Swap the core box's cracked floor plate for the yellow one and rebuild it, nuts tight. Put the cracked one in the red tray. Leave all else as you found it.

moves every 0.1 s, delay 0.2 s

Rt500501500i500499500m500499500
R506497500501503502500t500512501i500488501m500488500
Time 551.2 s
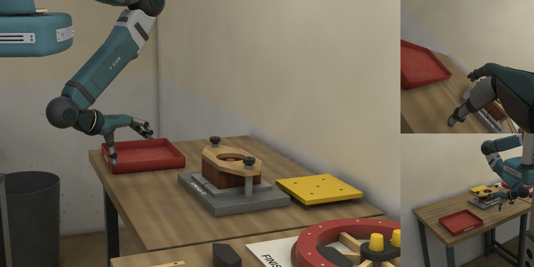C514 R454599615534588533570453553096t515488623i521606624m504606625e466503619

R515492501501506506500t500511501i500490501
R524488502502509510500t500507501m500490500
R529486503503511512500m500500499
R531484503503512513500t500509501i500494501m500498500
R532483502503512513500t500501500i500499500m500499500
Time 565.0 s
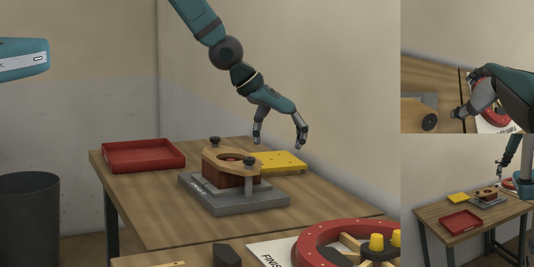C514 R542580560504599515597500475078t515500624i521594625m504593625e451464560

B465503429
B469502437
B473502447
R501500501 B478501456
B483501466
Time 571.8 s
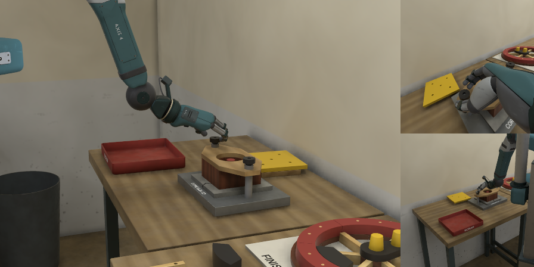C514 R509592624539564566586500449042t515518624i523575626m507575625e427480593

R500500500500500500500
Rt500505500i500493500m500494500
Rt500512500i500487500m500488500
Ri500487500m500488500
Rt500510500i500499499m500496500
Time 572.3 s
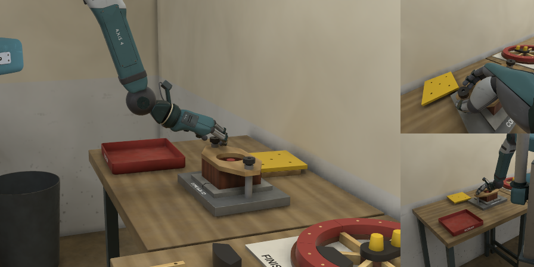C514 R509595624539564566586500449037t515520624i523572626m507572625e428482594

Rt500499500i500497499m500499499
Rt501508497i499493497m499495497
R499500500t502517494i498486496m499489495
Rt502521493i498485496m499487495
R499500500499499500500t502521493i498484496m500487495
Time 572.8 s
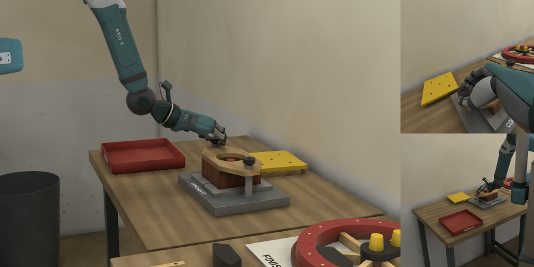C514 R509595624539564566586500448024t515529624i524568626m506567625e428482593

R499499501494497503500t502521493
R500498501488493507500
R501497502485491508500
R501497502485490508500
R500498503485489507500
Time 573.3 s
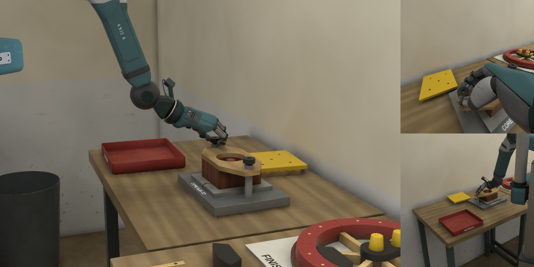C514 R509594624532573560589500454022t515529624i525566626m507566625e428480593

R500498503485488506500
R500498503485487505500
R500499503486487504500
R500499503486486504500
R500499503486486503500
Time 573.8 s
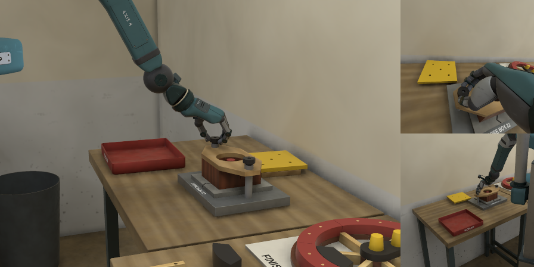C514 R509594624513589544596499472021t514529623i524566626m507566625e426476593

R500499503486485502500
R499500503487485502500t504521492
R499500503487485501500
R499499502488484500500
R499499503488484499500
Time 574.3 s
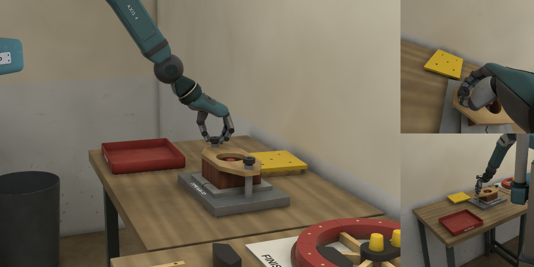C514 R510594624501597523600500497021t514530623i525566626m506566625e426476594

R499499503488484499500
R498499503488484498500
R498500503489484498500
R498500503489484497500
R498500502489484496500
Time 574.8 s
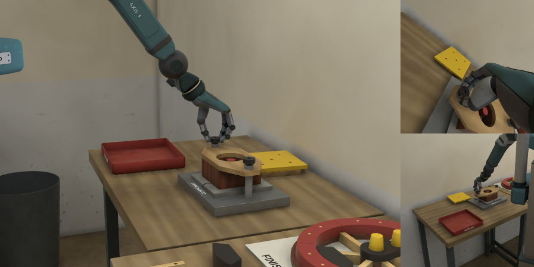C514 R510594625500600503597499525021t515530623i525566626m506566625e426476596

R497500502489484496500
R497500502489484495500
R497500502489484494500t505521493i497485495
R496500502489484494500
R496501502489484493500
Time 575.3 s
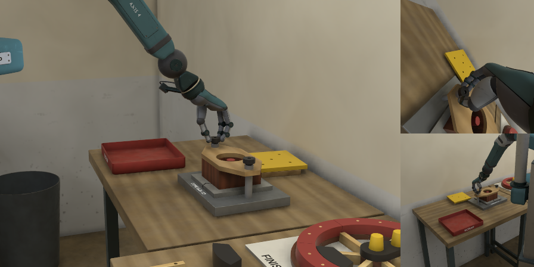C514 R510594625509599486586499550021t515530623i525565626m506566625e425476597

R496501501490485493500
R496500501494491495500
R497501500
R498501500499499500500
hold
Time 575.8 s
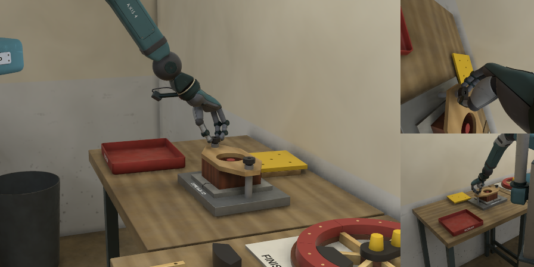C514 R509594625524594475574499568021t515529623i524565625m506565625e425475598

hold
Rt503517495i498490498m500491497
Rt501506499i499497499m500497499
Rt500499500i500501500m500501500
Rt500497500i500503500m500503500
R498500499t501495500i500505500m500505499
Rt501493500i500507500m500507499
Rm500506499
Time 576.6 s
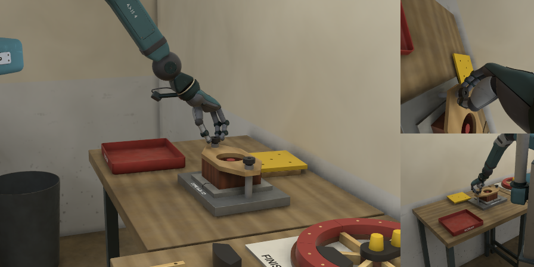C514 R509594625524594475573500568026t515526624i524567625m506568626e425475598

Ri500503500m500503500
R500499500t499499501
R500491500m500499500
R500481499t500498500i500502500m500501500
R501476496502503500500t500498500
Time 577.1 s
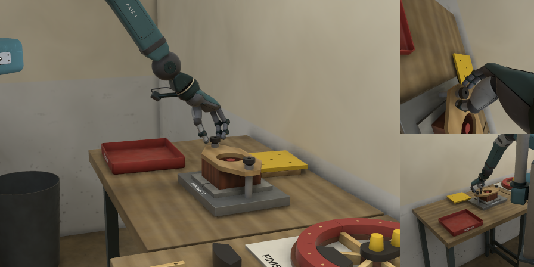C514 R509594625524594475573500568038t515520624i524573625m506574625e425475598

R502478493504506500500
R504487488507510501500
R506495485510514501500
R507499482511516500500
R507500481512516500500
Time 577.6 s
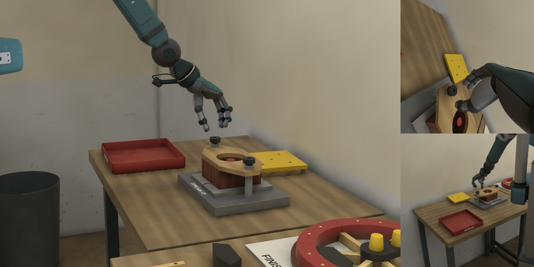C514 R510585622521596479580496560042t515518624i524575625m506575625e423468596

R507500481512516500500
R507500480512515500500
R507500480512515499500
R507500480512515499500
R506500480512515499500
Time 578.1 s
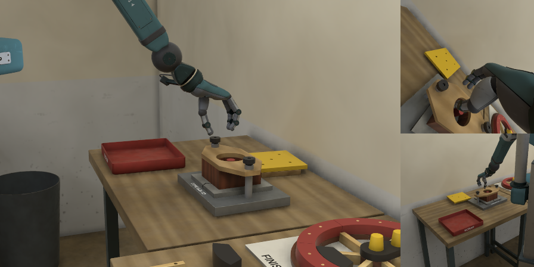C514 R513585613517598495593486533042t515518624i524575625m506575625e424468591

R506500480512515499500
R506500480513515499500
R506500480513515499500
R506500480513515499500
R506501480513514499500
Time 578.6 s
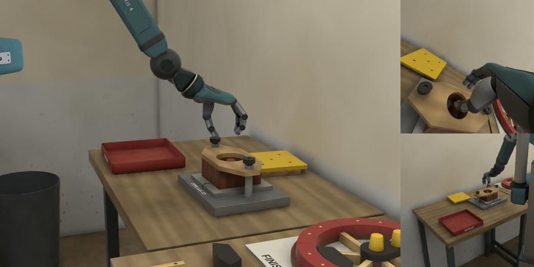C514 R517585604520597512598480503042t515518624i524575625m506575625e426469585

R506501480513514498500
R506501480513514498500
R505500479514514498500
R505500480514514498500
R505501480514514498500
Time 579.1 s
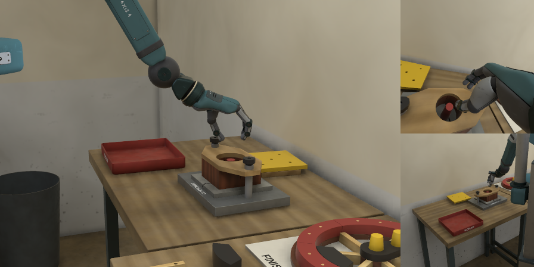C514 R520585595527592529594480473042t515518624i524575625m506575625e427471580

R506501480514514497500
R506502480514513497500
R505501480514513497500
R505501480514513497500
R505502480514513497500
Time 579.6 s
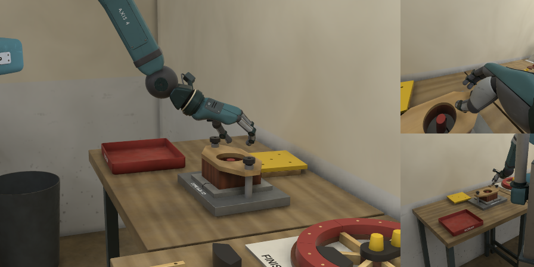C514 R524585585540581543583487446042t515518624i524575625m506575625e428474575

R505502481514512497500
R504502483512511497500
R503507487509508497500
R502511491506505498500
R501509495
